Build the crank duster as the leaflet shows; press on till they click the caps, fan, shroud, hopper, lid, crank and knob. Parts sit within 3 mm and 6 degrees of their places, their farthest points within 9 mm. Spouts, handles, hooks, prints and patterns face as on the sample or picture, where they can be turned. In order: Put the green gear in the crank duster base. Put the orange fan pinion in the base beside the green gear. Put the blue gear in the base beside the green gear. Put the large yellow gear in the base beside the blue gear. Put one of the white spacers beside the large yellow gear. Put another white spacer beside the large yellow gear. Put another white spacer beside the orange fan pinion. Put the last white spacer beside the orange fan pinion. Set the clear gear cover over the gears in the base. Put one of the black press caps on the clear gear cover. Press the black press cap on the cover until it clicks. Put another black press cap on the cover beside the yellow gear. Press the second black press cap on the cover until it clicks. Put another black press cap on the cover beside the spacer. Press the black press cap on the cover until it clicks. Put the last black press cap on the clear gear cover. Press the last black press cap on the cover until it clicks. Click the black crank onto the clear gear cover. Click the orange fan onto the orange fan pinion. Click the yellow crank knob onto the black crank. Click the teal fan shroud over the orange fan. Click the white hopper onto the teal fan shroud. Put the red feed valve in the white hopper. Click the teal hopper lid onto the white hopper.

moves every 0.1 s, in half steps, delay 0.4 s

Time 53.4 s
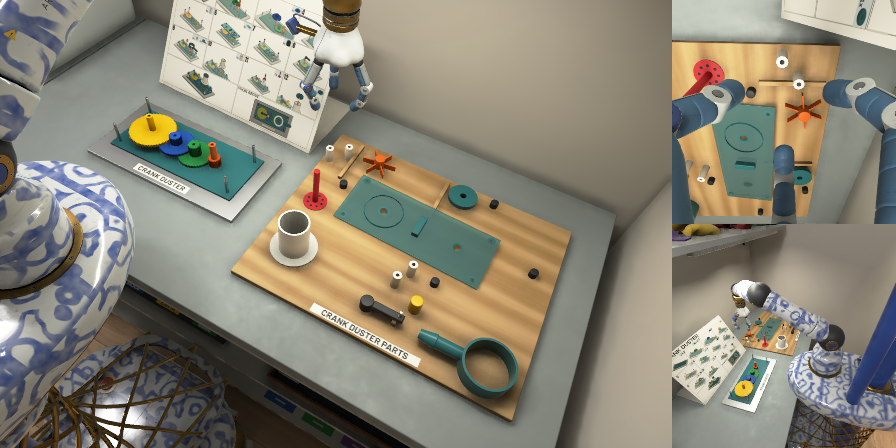C552 R508655443501600501584499554064t500460647i535520646m465520646e433571416

R501550499t500505500i496498500m504498500
R501556499t500505500i496498500m504498500
R500562500t500505500i496498500m504498500
R500562500500500500500t500505500i496498500m504498500
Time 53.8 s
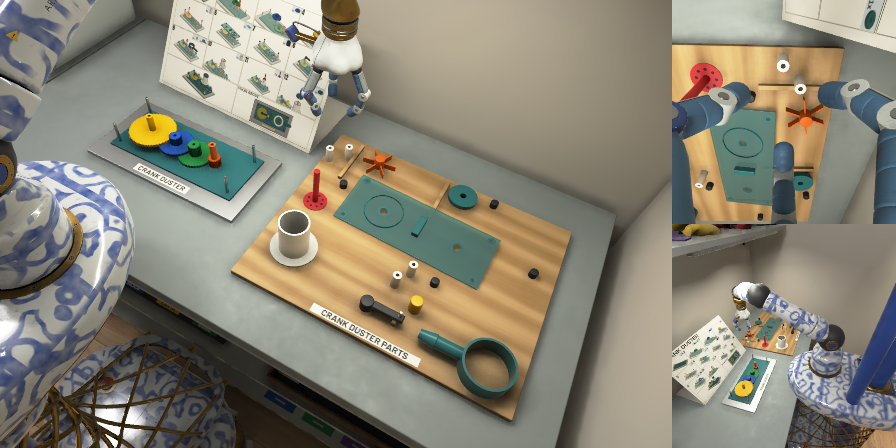C552 R507660443501600501584499554056t500464647i531518646m469518646e434572416

R500562500t500505500i496498500m504498500e507536513
R500558500t500505500i496498500m504498500
R500550500t500505500i496498500m504498500
R499544499t500505500i496498500m504497500
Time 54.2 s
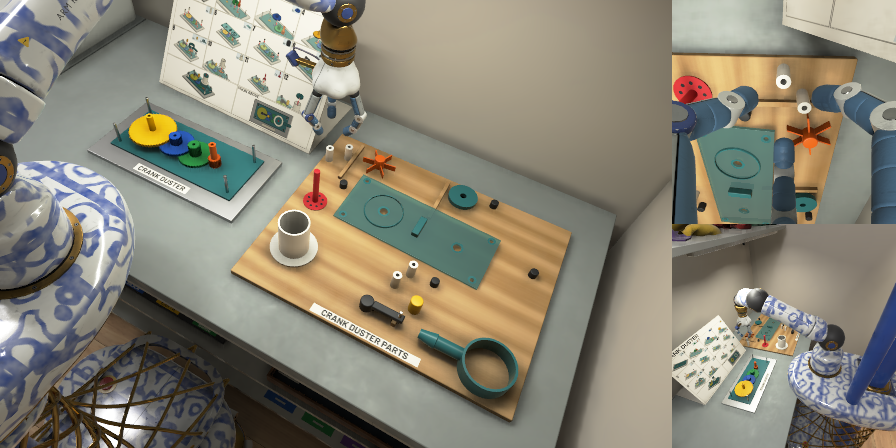C552 R508673443500600501584499554045t500471647i527516646m473516646e436578418

R500532500t500505500i496497500m504497500
R500520500t500505500i496497500m504497500
Rt500505500i496497500m504498500
Rt500505500i496498500m504498500
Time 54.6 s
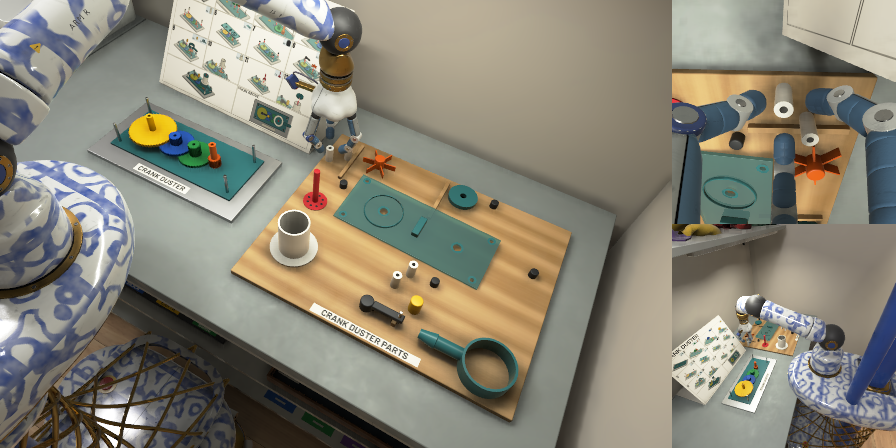C552 R508685442500600500584500554034t500477647i522513646m478513646e438585420

Rt500505500i496498500m504498500
R500500500t500505500i496498500m504498500
Rt500505500i496498500m504498500
Rt500505500i496498500m504497500
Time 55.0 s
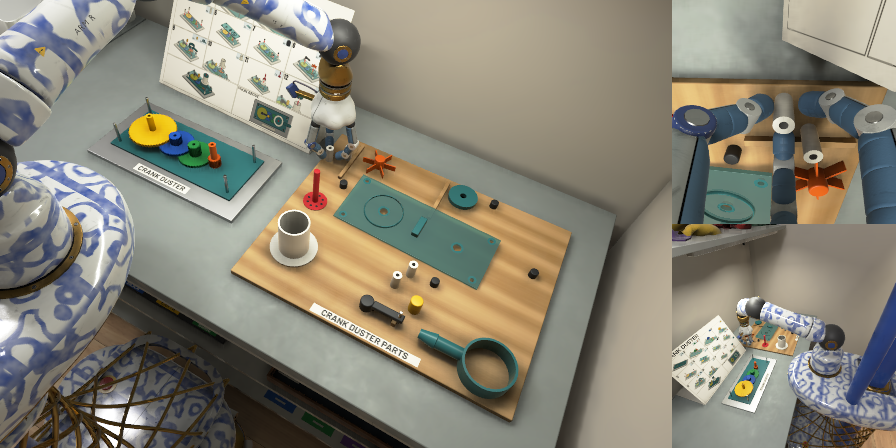C552 R508689442500600501584499554022t500483647i518510646m482510647e439588421

Rt500501500i499500500m501499500
Rt500503498i496497497m505497497
R500498500
R500482500
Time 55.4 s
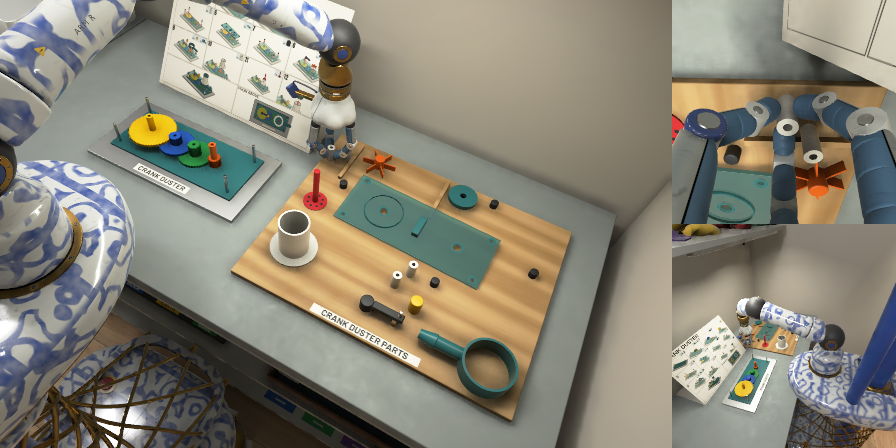C552 R508689442500600501584499554013t500489647i514508647m486508647e439588421

R500462500m504498498
R500436500
R499414501e482458493
R492406500e475454491
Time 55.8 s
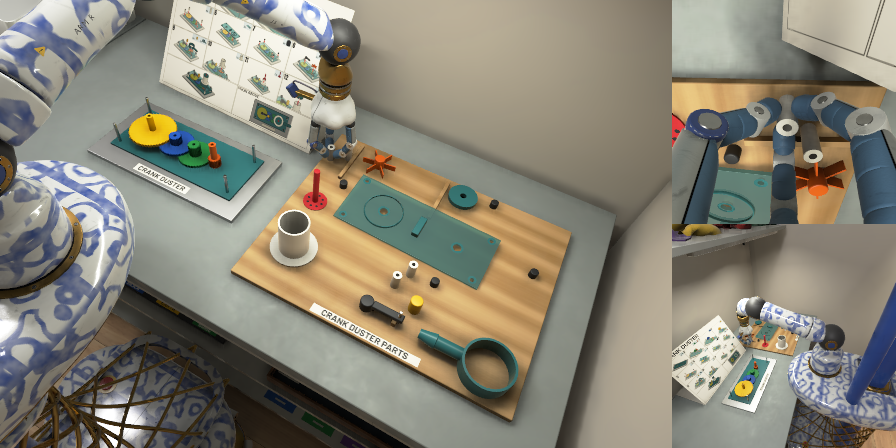C552 R508688442500600501584499554011t500489647i513507646m487508646e439587421

R479408504i496499499e469450491
R453424512499498501500
R428446521499496501500
R412466525500494500500
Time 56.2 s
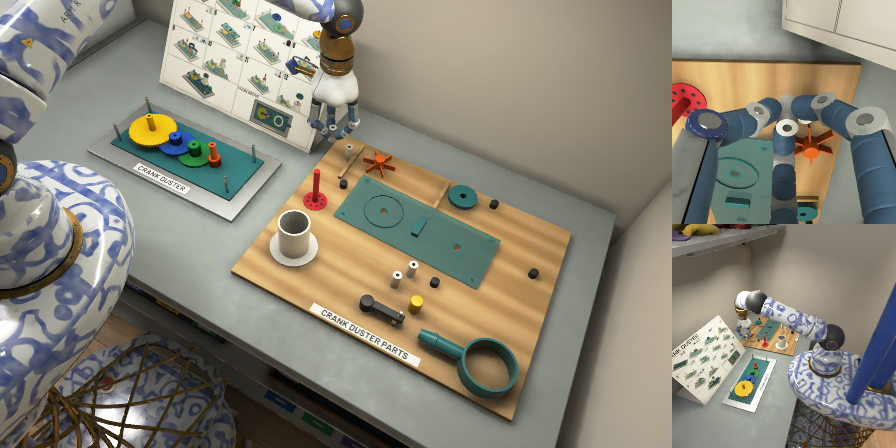C552 R507673443501600501584499554011t500489647i513507646m487508646e436580419

R402480526500494500500
R398492527499492501500e422472501
R398500527499490501500e426480499
R401506527499492501500e432482494
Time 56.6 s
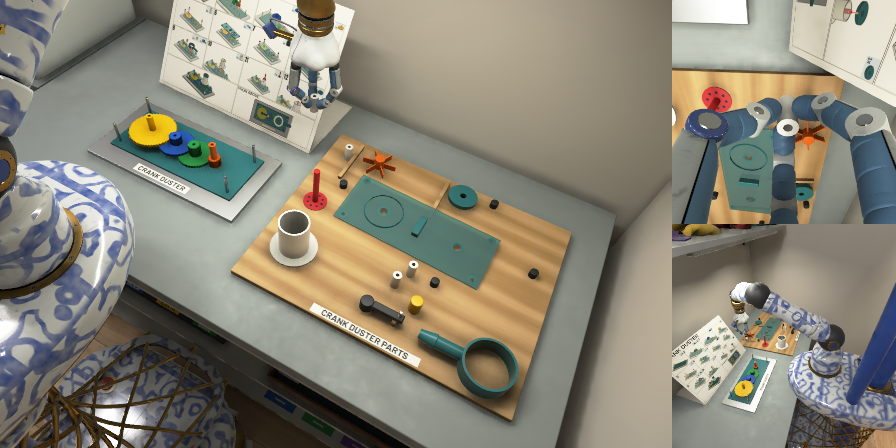C552 R495658446501600501583499556012t500489647i513508646m487508646e426568418

R402510526499492501500e435486494
R402512526499490501500e436490492
R401512527500490500500e441492491
R401514527500490500500e442494490
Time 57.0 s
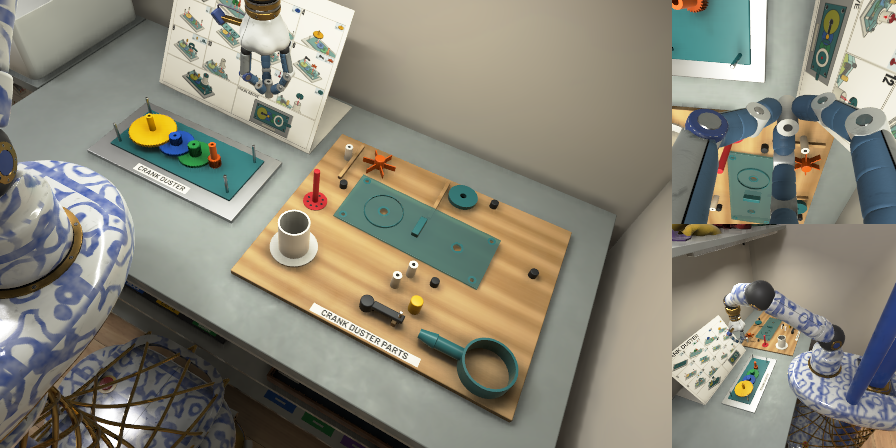C552 R472657451501600501579499561012t500489647i513508646m487508646e408561417

R402514526500490503500e445496490
R402514526500492503500
R401514527500492500500
R401516527500492500500
